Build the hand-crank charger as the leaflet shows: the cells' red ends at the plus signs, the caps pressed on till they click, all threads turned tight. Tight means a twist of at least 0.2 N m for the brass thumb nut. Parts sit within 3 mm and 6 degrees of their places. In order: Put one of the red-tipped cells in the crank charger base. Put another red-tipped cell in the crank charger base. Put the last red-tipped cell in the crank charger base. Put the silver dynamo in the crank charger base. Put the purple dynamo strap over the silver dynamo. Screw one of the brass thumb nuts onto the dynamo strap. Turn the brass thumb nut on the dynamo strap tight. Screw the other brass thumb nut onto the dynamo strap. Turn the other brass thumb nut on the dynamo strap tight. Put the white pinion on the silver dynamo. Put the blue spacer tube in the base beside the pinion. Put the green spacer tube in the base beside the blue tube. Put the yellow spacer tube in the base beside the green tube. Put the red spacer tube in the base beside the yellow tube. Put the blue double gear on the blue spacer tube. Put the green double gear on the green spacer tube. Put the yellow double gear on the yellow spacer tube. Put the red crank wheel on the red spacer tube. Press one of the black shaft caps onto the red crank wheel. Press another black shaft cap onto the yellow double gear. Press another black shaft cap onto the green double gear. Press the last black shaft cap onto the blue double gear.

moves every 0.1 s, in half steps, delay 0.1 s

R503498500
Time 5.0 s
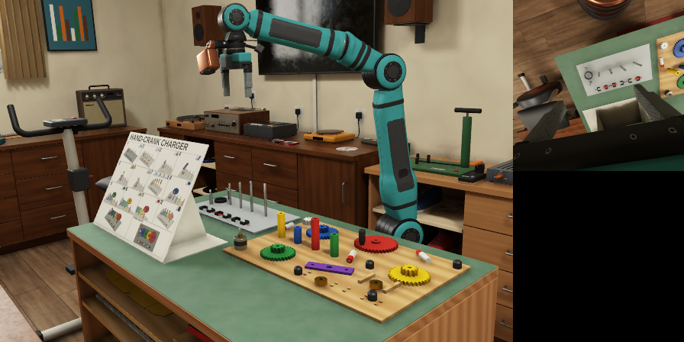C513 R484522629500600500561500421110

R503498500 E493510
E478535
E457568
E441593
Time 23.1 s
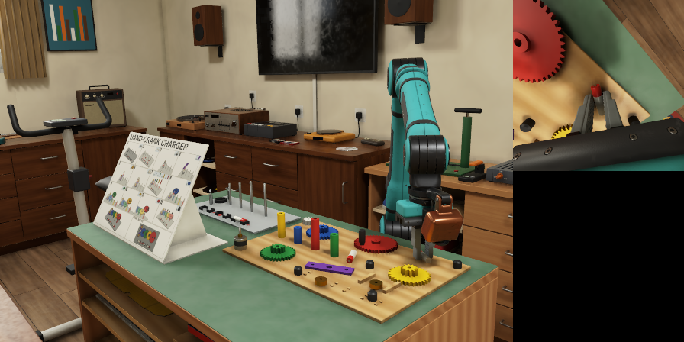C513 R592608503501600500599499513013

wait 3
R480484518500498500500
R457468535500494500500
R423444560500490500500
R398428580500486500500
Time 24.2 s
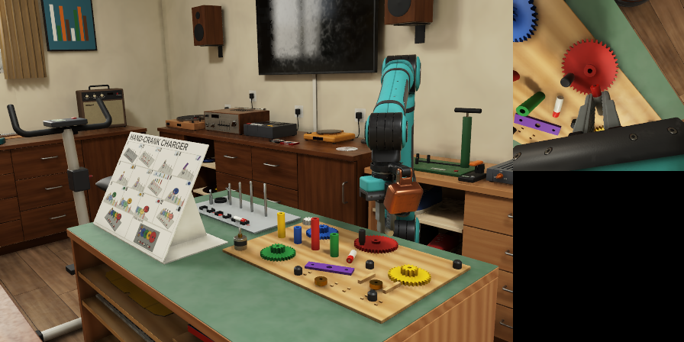C513 R569595521501600499597499524013

R355496613501480502500
R354506616501480502500
R352510614501480503500
R352512613502478501500
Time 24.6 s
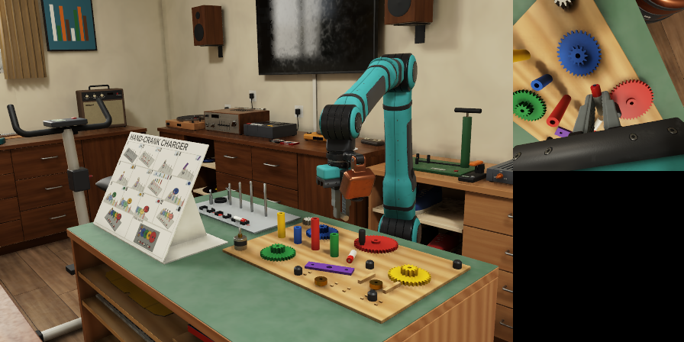C513 R545593539500600500594500535013

R351512614502478501500
R352512615501478503500
R352514615501480503500
R353514615501480503500
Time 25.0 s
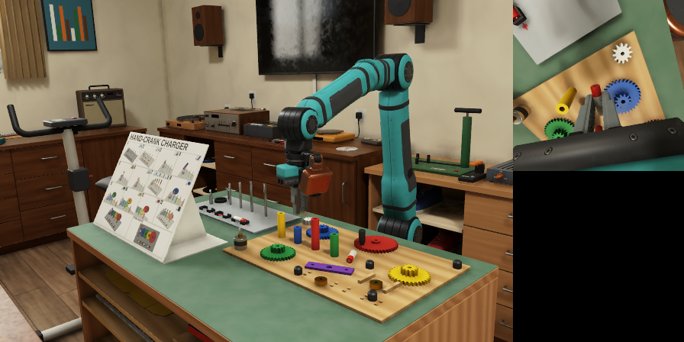C513 R521596557500600500589500546013

R353514614502480501500
R352512614502480501500
R351512613502480501500
R356512612501480503500
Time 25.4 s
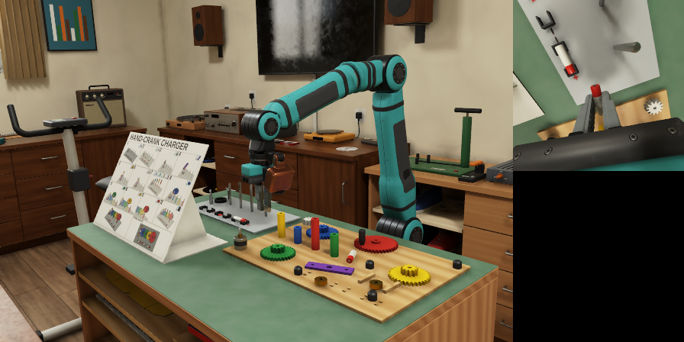C513 R497598575500600500583500556013

R366512602501482503500
R385512589502484501500
R418520563502488501500
R450526539
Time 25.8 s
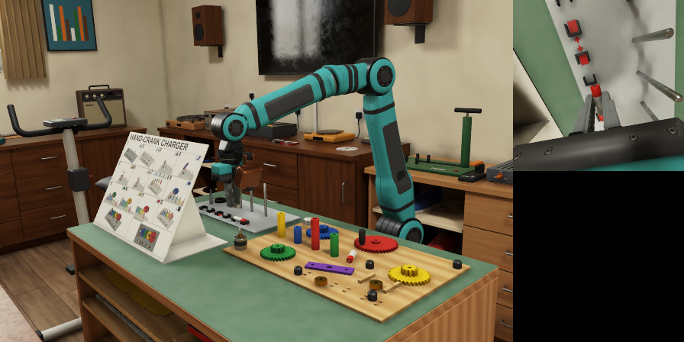C513 R476600591500600500577500564013

R476522519
hold
hold
hold
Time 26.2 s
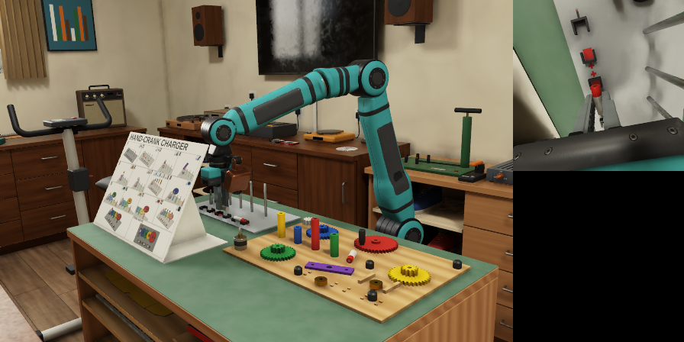C513 R471604595500600501576500565013

hold
hold
hold
R505498497
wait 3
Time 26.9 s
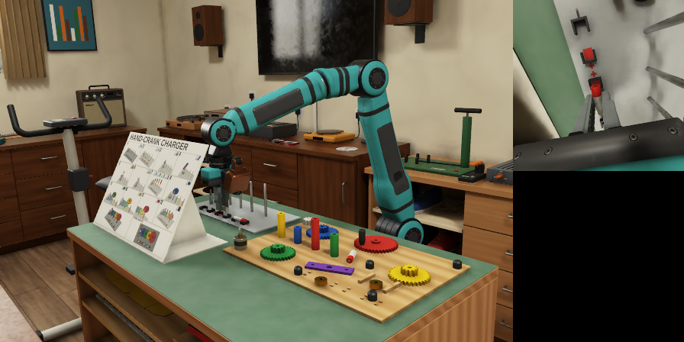C513 R471604594499600501576500565013

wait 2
R500500500500498500500
R501502498
R501506498
R503508500
